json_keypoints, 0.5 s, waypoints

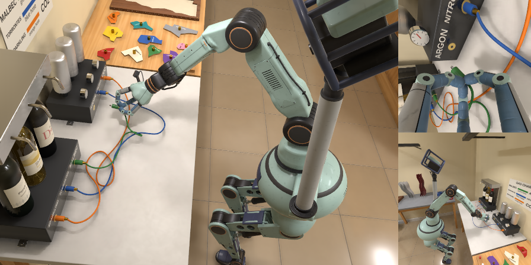R 620 61 845, 65 38 -65, -67 -11 -73, 2, tips 0 -8 129, 9 2 134, -10 2 134. Base. Camera 122 913 1831, 13 -65 -75, -94 -33 12
{"arm": {"points": [542.1, 15.1, 923.1, 627.8, 62.4, 852.8, 613.0, 59.9, 836.5], "thumb": [0.0, -7.9, 129.2], "index": [8.8, 2.3, 134.2], "middle": [-9.9, 2.2, 134.0]}, "base": [0.0, 0.0, 0.000]}

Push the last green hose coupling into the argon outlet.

{"arm": {"points": [590.3, 27.6, 899.7, 678.6, 68.5, 828.7, 664.6, 67.7, 813.9], "thumb": [0.0, -4.6, 127.6], "index": [-6.0, -3.7, 123.1], "middle": [3.7, -1.9, 124.1]}, "base": [0.4, 0.2, 0.000]}
